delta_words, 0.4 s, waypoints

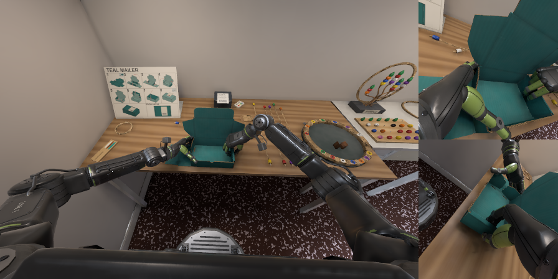R 119 583 396, 4 100 0, -100 4 3, 8, tips 16 40 124, 23 62 124, 6 62 124, -10 44 56, -22 42 51. L -58 572 409, 87 49 -3, 3 -10 -99, 96, tips 25 36 108, 20 -127 109, 4 -126 112, -12 -127 109, -28 -117 93. Base. Head 2 50. Camera 1418, 0 77 64, 100 0 0

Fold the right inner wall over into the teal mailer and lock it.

R right 4 down 10 near 1 tipaway 0 open 19t499486500i500506500m500505500r500497506l500499503 L left 2 down 8 away 1 tipaway 1 tipleft 1t490496503i500501502r500500500l500498499 B500500500
